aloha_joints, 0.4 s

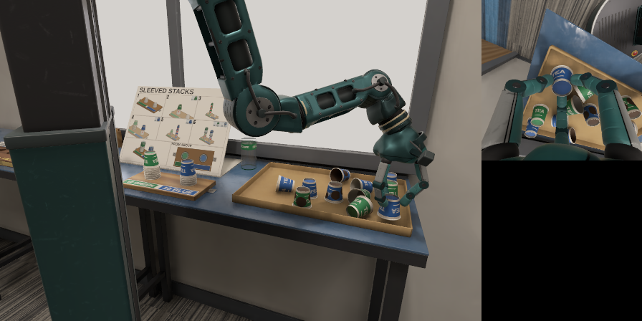R joints 1 11 93 -29 -75 -133, 489 -57 66, 0 0 -100, -68 73 0, 33, tips 0 -25 153, 22 13 153, -21 12 153. Torso joints 745. Base. Camera -27 -532 356, 31 90 -31, 94 -33 -1
[0.015, 0.185, 1.620, -0.498, -1.310, -2.328, 0.23, 0.000, -0.025, 0.153, 0.022, 0.013, 0.153, -0.021, 0.012, 0.153, 0.745, 0.000, 0.000, 0.000]

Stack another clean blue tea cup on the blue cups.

[-0.102, 0.072, 1.956, -0.476, -1.499, -2.455, 0.11, 0.000, -0.020, 0.151, 0.015, 0.009, 0.150, -0.013, 0.008, 0.149, 0.745, 0.000, 0.000, 0.000]
